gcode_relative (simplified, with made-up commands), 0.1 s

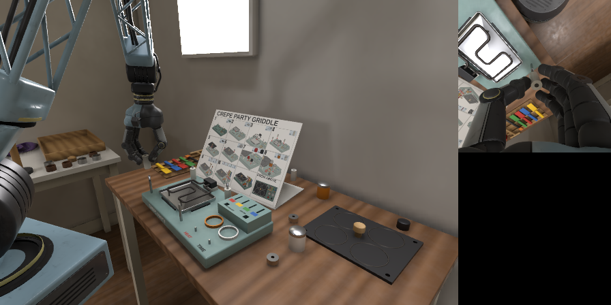R 556 98 180, -4 8 -100, -34 94 9, 16, tips 0 -18 175, 30 15 176, 0 21 179, -30 13 177. Base. Camera -105 -478 484, 87 36 -34, 38 -93 -3

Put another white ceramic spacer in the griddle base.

G91 G1 X0.5 Y-0.7 Z-3.6 A0.7 B0.3 C0.0 S1.0
